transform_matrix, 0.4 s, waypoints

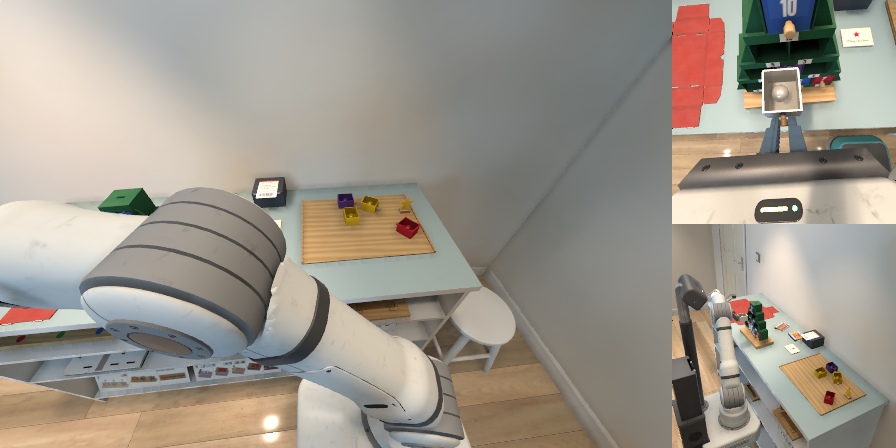R 304 589 189, 55 2 -83, 5 -100 1, 11. Base. Camera 5 143 584, 72 -7 -69, -9 -100 0
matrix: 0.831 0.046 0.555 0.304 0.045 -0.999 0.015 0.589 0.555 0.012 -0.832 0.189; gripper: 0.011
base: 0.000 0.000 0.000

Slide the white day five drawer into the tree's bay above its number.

matrix: 0.828 0.048 0.559 0.328 0.044 -0.999 0.021 0.600 0.559 0.007 -0.829 0.192; gripper: 0.000
